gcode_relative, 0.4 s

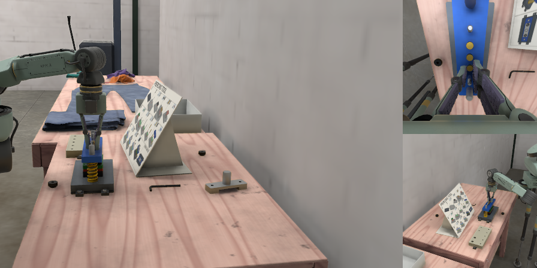R 527 75 127, 0 0 -100, 92 -39 0, 12. Base. Camera 48 -1152 497, 56 79 -25, 82 -57 4

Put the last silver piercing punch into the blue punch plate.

G91 G1 X0.0 Y0.0 Z0.0 A0.0 B0.0 C0.0 S27.4
